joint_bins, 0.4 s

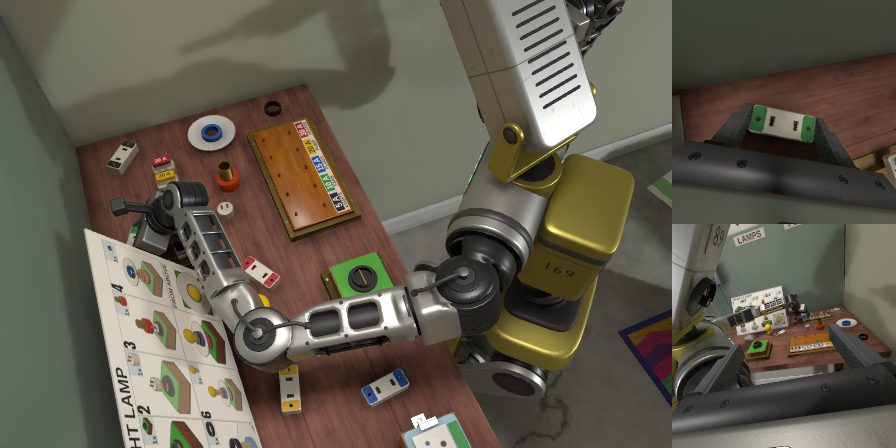R joints 5 46 96 144 -31 91 13, 145 -253 299, 59 80 -8, 80 -59 -1, 110. L joints 74 37 -71 75 -140 73 61, 662 287 19, 61 25 -76, 38 -93 0, 76. Torso joints 319. Base. Camera 55 638 966, 24 -50 -83, -90 -44 0

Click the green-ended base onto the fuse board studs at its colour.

128 128 128 128 128 128 128 255 132 128 130 130 131 133 126 153 128 128 128 128
